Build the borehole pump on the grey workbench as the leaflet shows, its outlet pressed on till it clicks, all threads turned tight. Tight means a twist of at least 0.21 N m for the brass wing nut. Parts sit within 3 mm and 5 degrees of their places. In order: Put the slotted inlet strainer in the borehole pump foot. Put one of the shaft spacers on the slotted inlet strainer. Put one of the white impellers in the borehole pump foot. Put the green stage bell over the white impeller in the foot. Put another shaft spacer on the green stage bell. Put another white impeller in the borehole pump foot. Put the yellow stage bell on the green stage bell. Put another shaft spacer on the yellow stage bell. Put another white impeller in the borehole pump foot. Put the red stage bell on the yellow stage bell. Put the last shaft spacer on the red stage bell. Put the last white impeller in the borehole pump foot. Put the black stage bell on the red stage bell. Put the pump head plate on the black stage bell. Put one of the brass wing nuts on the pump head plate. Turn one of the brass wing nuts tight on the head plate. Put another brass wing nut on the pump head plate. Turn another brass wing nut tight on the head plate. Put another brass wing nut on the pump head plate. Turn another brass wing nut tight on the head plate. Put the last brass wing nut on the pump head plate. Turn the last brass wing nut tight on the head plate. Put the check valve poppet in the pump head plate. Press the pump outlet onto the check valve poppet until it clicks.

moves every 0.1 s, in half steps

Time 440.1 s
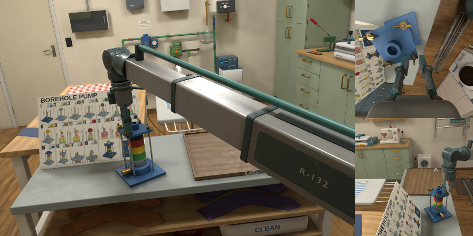C520 R452590489500600500533500405025e467537470

R500480500
R515468505500494500500
R542460513500482500500
R577466524500468500500
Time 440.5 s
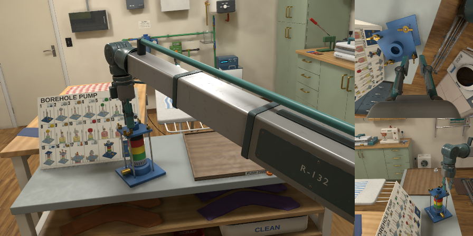C520 R455585490500600500538500407025e469534471

R607480535500456500500
R625496537500448500500
R636508535500442500500
R640520523500440500500
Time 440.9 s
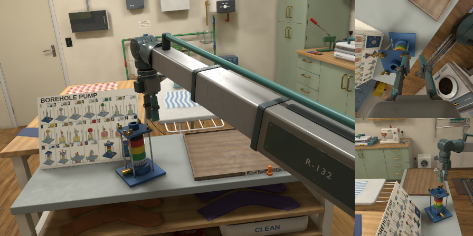C520 R476584496500600500563500423025e486532475

R641532511500438500500
R637542500500440500500
R635550492500440500500
R632556485500440500500
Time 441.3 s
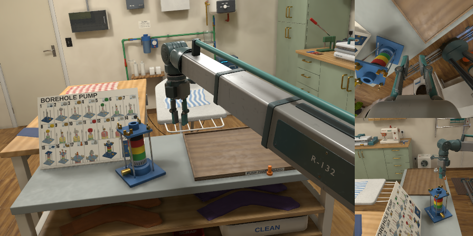C520 R499591496499600500586500449025e507538475

R632558483500440498500
R631558481500442498500
R631558481500442498500
R631558481500442500500
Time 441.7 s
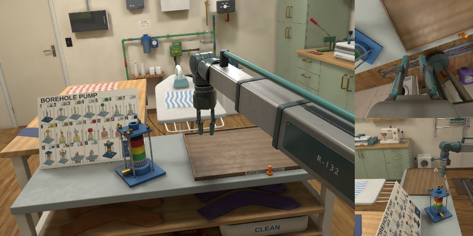C520 R521601493500600500598500480025e527546470

R633558481500440500500
R633556481500440500500
R633558481500442500500
R631558481500442498500
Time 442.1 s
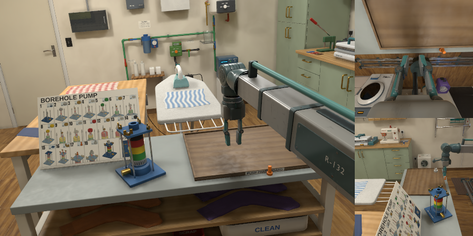C520 R543610490499600500599501514025e547555466

R630558483500442498500
R624556483500444498500
R616550484500448500500
R595542487500456500500
